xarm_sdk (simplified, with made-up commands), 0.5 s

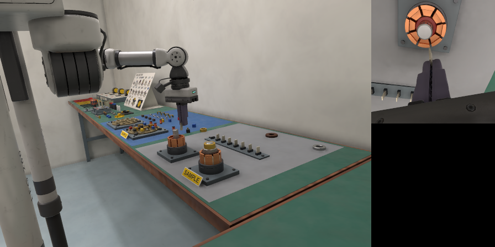R 570 197 108, 1 1 -100, -45 89 1, 1. Base. Camera 224 -599 305, 40 89 -23, 90 -42 -8
arm.set_servo_cartesian([569.6, 196.8, 107.9, 179.7, 0.8, -153.1])
arm.set_gripper_position(9)
base.move(0.0, 0.0, 0.0)

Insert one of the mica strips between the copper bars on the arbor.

arm.set_servo_cartesian([564.1, 194.8, 98.5, 179.9, -0.1, -152.3])
arm.set_gripper_position(0)
base.move(-0.1, 0.0, 0.0)
